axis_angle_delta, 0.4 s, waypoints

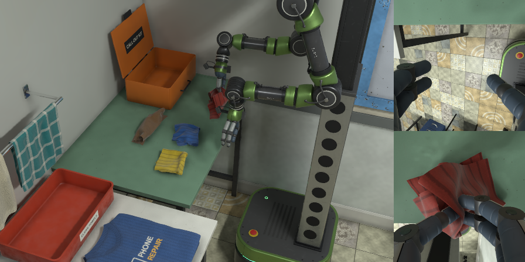R 433 -108 106, 1 -1 -100, 12 -99 1, 0, tips 0 -6 142, 12 7 144, -12 6 144. L 266 269 119, 3 43 -90, -8 -90 -43, 69, tips 0 43 146, 12 -42 146, -12 -42 147. Base. Camera -161 1843 1401, 27 -75 -60, -94 -35 1

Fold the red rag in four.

right position: 0.5 0.0 3.2; rotation: 0.25 -0.67 -0.70 1.1; thumb: 0.0 1.3 -0.7; index: 0.0 -1.1 -0.5; middle: 0.0 -1.1 -0.5
left position: 0.0 0.0 0.0; rotation: 0.52 -0.64 -0.57 0.1; gripper: 6.9; thumb: 0.0 -0.1 0.0; index: 0.0 0.0 0.0; middle: 0.0 0.0 0.0
base: 0.0 0.0 0.0
